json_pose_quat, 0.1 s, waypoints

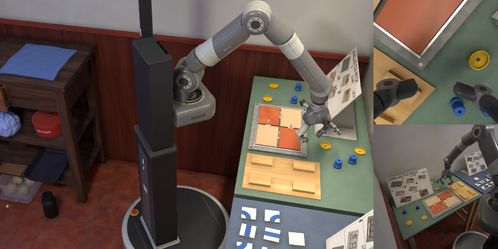R 520 -313 97, 6 -1 -100, 100 3 6, 48, tips 0 -37 160, 30 124 158, 0 35 161, -30 120 161. Base. Camera -595 -1475 1390, 31 71 -63, 92 -40 1
{"arm": {"position": [0.520, -0.313, 0.097], "rotation": [0.025, 0.696, 0.717, 0.016], "gripper": 0.048, "thumb": [0.000, -0.037, 0.160], "index": [0.030, 0.124, 0.158], "middle": [0.000, 0.035, 0.161], "ring": [-0.030, 0.120, 0.161]}, "base": [0.000, 0.000, 0.000]}

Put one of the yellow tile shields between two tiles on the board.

{"arm": {"position": [0.543, -0.316, 0.097], "rotation": [0.027, 0.700, 0.714, 0.017], "gripper": 0.051, "thumb": [0.000, -0.038, 0.160], "index": [0.030, 0.125, 0.157], "ring": [-0.030, 0.125, 0.157]}}
